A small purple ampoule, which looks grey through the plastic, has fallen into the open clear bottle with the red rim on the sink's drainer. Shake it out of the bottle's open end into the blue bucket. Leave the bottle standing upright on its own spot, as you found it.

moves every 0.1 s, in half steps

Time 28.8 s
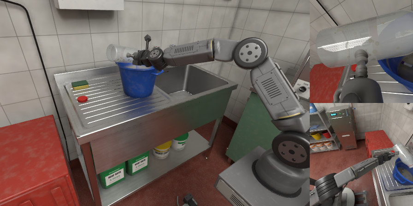C532 R471567465425514564566523572000e585539396

R489502470526494477500
R489506470528494477500
R487506472528494477500
R485506472526494477500
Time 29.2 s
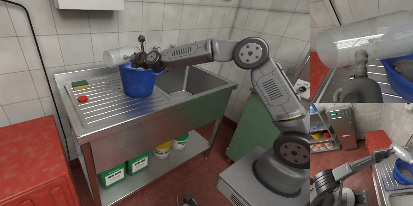C532 R469568459424514564564495577000e582537391

R483508473526494477500
R481508475529494479500e485502486
R479510475529494479500e484504489
R479516475529494479500e481506485
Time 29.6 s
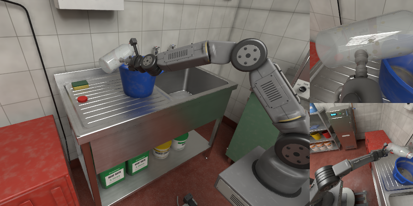C532 R464570453424513563557468576000e578538387

R477518476529494481500e479510485
R477520476529496481500e478512488
R475522476531496480500e476512488
R475526476531494480500
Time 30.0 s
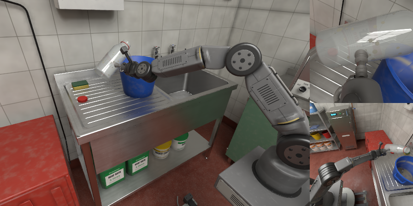C532 R459575448423511563547443567000e573540384

R475528476529494483500
R475528476529496483500
R475530476531496480500
R477532474531496480500
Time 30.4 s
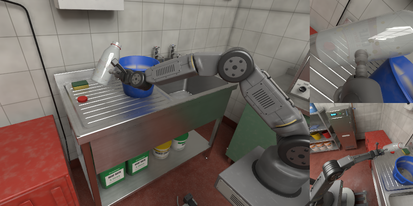C532 R453582442422508562534422553000e567544381

R477532474529496481500
R475532474529496481500
R475536474531496480500
R475536474531496480500
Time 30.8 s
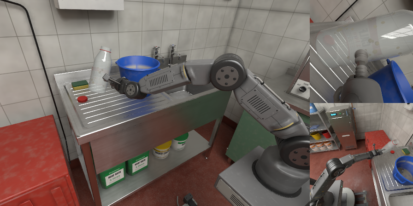C532 R448590436421505561520408534000e561549377

R475540474529496481500
R475548474529496481500
R477560476531498482500
R480568479529498483500
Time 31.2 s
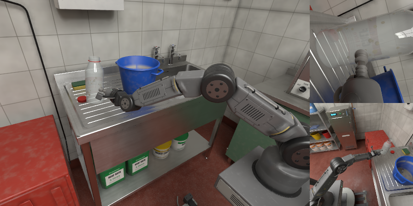C532 R443600432420503560507401514000e554557373

R485572484522500488500
R492570491517502493500
R498560498510502498500
R500546500504502501500
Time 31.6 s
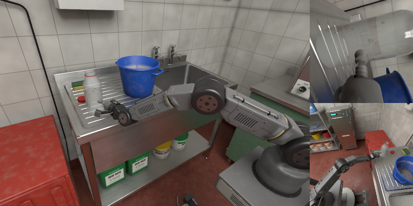C532 R441616430421500561500400501000e548567371

R502528500
R502516500
R500506500
hold
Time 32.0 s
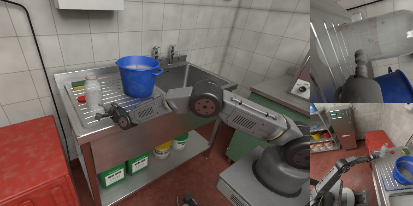C532 R441619429421500561501400500000e547570371

R500502500
hold
R500502500500500500530
hold
hold
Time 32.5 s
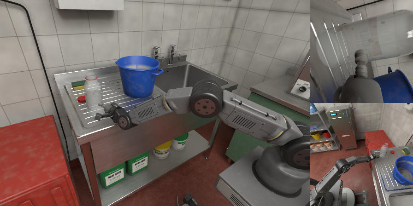C532 R441619429421499561501400500040e547571371

hold
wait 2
R500500500
R502500500
R507498495500500498500
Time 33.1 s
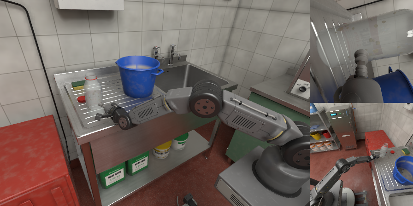C532 R441619429421500561501400500040e547570371

R518492487497500494500e514466500
R529482479492500489500
R536468473484498480500
R539458467479496473500
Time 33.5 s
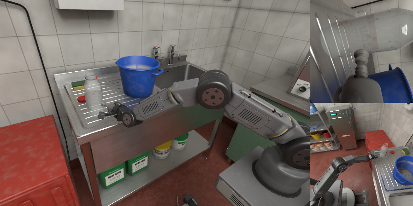C532 R447615425421511560492401506040e552559369

R538452471479494471500
R532450476481490471500
R525450481481486473500
R520448484483482474500
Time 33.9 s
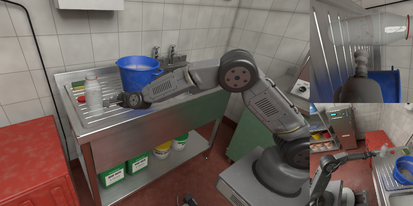C532 R454604419422536551470407520040e563542365

R514448489485480474500
R511450492485478474500
R507460495488480480500
R504470499493486485500
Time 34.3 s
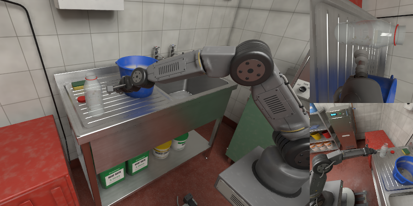C532 R457594417423554534451416523040e568536363

R500484502497492492500
R500496498
hold
hold
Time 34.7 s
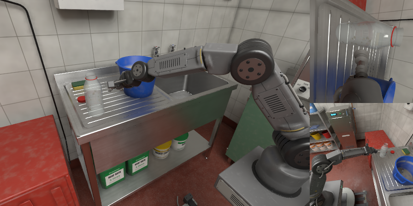C532 R457591417424557531447418522040e568536363

hold
hold
hold
hold
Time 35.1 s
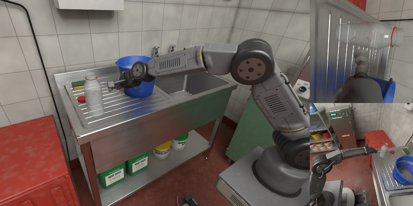C532 R457591417424557531447418522040e568536363

hold
hold
hold
hold
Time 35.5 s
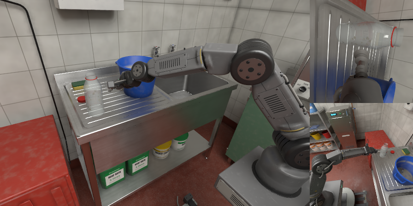C532 R457592417424557531447418522040e568536363

done
